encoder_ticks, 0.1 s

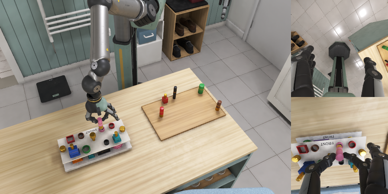R joints 32 135 -91 84 -44 42 22, 3 -785 148, 1 1 -100, 82 58 1, 15, tips 0 -17 144, 23 77 145, 0 16 146, -23 78 145. L joints 143 10 -118 97 -67 50 -96, 484 29 315, 0 0 -100, 0 -100 0, 126, tips 0 76 145, 23 -74 147, 0 -74 147, -23 -74 147. Torso joints 725. Base. Camera 378 -1441 1122, -16 65 -75, 97 24 0
2407,3588,1016,3005,1552,2528,2296,15,0,-17,144,23,77,145,0,16,146,-23,78,145,3674,2163,701,3149,1288,2612,951,126,0,76,145,23,-74,147,0,-74,147,-23,-74,147,725,0,0,2048

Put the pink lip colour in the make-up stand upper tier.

2415,3586,1011,3005,1555,2527,2296,1,0,-7,140,23,77,145,0,-2,138,-23,78,145,3674,2163,700,3149,1288,2612,951,126,0,76,145,23,-74,147,0,-74,147,-23,-74,147,725,0,0,2048
